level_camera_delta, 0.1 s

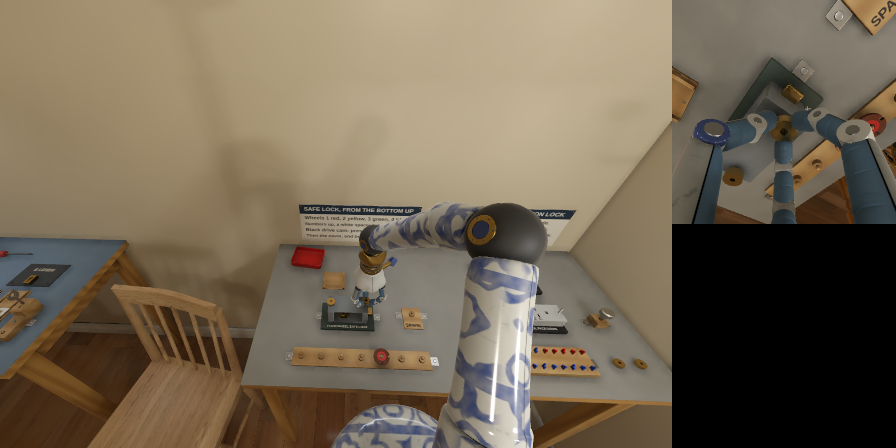R 94 708 491, 0 100 1, 10 1 -99, 19, tips 0 -16 146, 14 8 145, -18 10 146. Base. Camera 806, 0 64 77, 100 0 0

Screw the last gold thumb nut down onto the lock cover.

R500503500500500500485t499513494i487493493m518489490 B500500500
